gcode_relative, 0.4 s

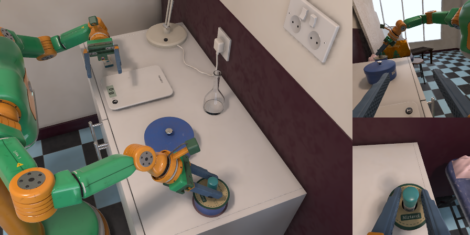R 505 -383 74, 73 -15 -67, -22 -98 -2, 36. L 343 74 127, -12 -99 -7, -99 12 0, 80. Camera 270 -745 771, 24 64 -73, 94 -35 0

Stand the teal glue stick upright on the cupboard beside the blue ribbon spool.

T1 G91 G1 X0.2 Y-0.5 Z-0.4 A-0.1 B-0.4 C0.0 S19.8
